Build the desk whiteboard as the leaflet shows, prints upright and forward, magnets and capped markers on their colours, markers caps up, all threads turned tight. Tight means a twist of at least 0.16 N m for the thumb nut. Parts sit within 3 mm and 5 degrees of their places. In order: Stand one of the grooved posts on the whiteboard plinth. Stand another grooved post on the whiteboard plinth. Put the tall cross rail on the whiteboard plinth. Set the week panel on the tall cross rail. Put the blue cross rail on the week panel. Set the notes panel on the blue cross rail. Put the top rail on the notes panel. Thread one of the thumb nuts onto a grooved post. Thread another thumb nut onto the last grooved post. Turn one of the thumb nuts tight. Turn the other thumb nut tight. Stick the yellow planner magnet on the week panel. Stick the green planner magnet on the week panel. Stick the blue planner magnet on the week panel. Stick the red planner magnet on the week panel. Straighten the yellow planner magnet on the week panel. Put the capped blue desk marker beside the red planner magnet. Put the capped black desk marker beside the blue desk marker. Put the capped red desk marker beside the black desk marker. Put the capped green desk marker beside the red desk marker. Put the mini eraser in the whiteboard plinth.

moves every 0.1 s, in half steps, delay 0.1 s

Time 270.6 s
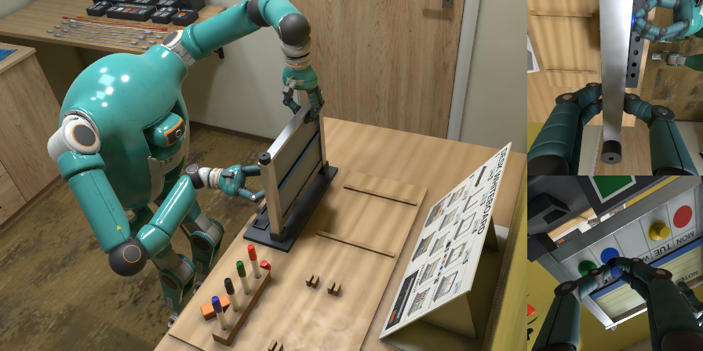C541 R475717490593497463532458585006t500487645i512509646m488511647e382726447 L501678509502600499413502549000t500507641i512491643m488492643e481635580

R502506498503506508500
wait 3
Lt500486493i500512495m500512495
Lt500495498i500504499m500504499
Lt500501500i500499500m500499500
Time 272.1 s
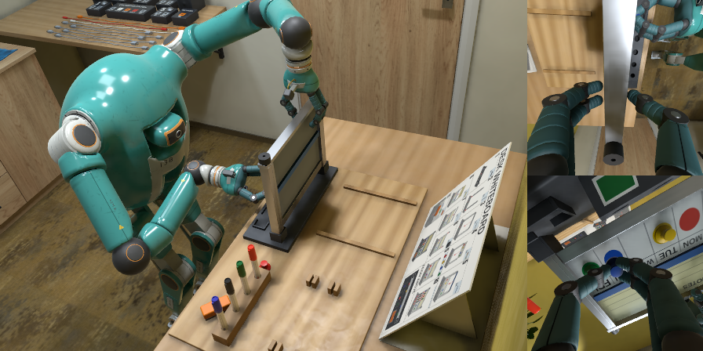C541 R475718490592501461536458584006t500487645i512509646m488511647e383726448 L501680509501600500413501549042t500530645i512471646m488471646e482636580

Lt500503500
hold
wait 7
L500500500
L500490500
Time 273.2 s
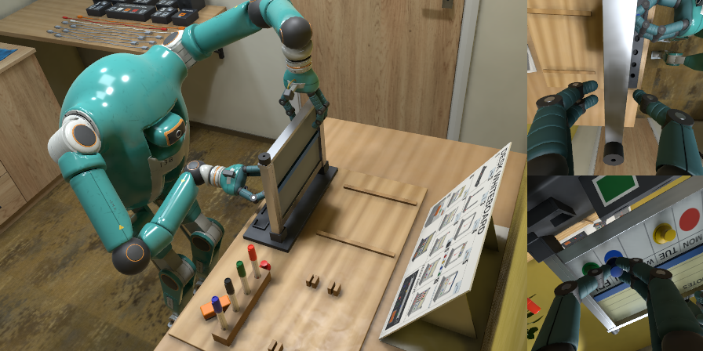C541 R475718490592501461536458583006t500487645i512509646m488511647e383727448 L501680509501600500413501549049t500534645i512468646m488468646e482636580

L500480500502498502500
L500476498
L502478498500498502500
L502486500
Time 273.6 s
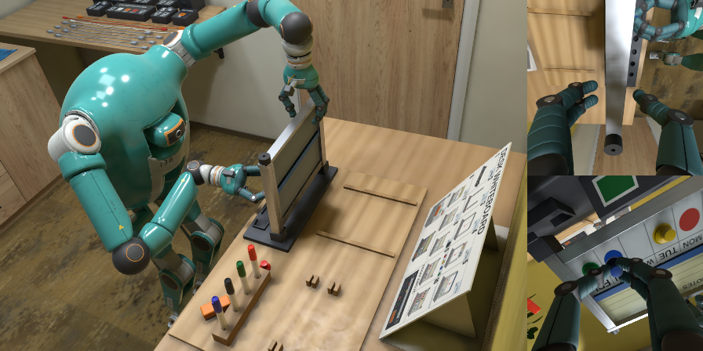C541 R475718490592501461536458583006t500487645i512509646m488511647e383727448 L501675509500600501413499549049t500534645i512468646m488468646e480634578

hold
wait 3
Ri500495498
L502502500
hold
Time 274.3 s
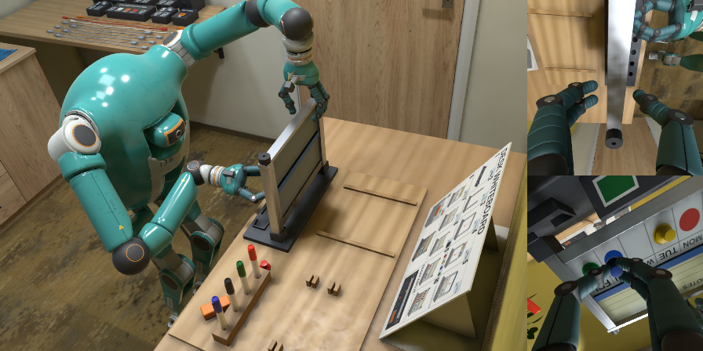C541 R475718490592501461536458583006t500487645i512509646m488511647e383727448 L501674509499600501412499548049t500534645i512468646m488468646e480634578

hold
hold
R496500501498496500500 L500492500500500498500t500495500i500504500m500505500
R494500501498490502500 L500486500
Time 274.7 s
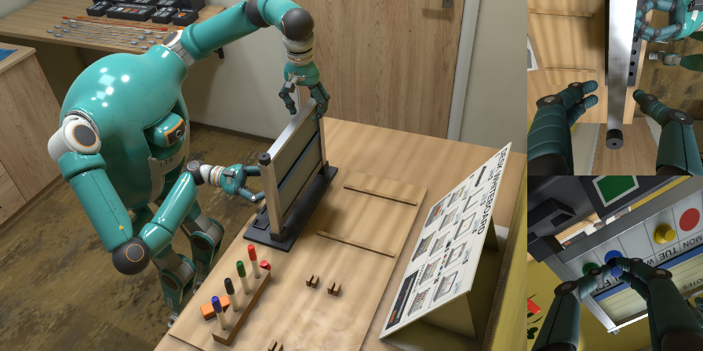C541 R475718490593500462535458584006t500487645i512509646m488511647e383726448 L502674509500600501412500548048t500533645i512468646m488468646e480634578

R496500501 L498490500500500498500i500504500
R498500500500498500500 Lt500495500i500504500m500504500
Lt500495500i500504500m500504500
Lt500495500i500504500m500504500
